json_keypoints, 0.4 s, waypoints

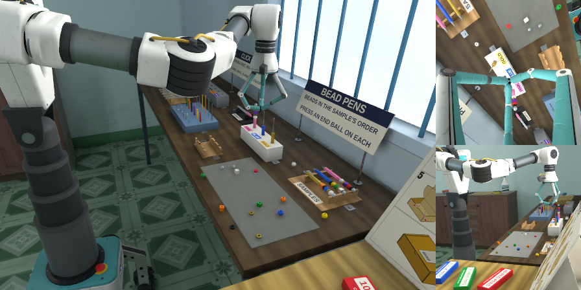R 667 -13 133, 0 0 -100, -62 78 0, 6, tips 0 -7 166, 9 6 167, -9 5 167. Base. Camera 332 -883 506, 19 87 -46, 98 -22 0
{"arm": {"points": [667.4, -12.9, 253.0, 675.2, -23.5, 133.0, 659.0, -3.0, 133.0], "thumb": [0.0, -6.8, 166.4], "index": [9.5, 5.5, 167.3], "middle": [-9.0, 5.5, 167.4]}, "base": [0.0, 0.0, 0.000]}

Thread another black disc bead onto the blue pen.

{"arm": {"points": [690.2, 21.3, 262.6, 697.7, 12.2, 142.7, 683.9, 29.6, 142.6], "thumb": [0.0, 5.7, 158.5], "index": [-6.0, -4.0, 156.9], "middle": [7.5, -5.0, 155.9]}, "base": [0.0, 0.5, 0.000]}
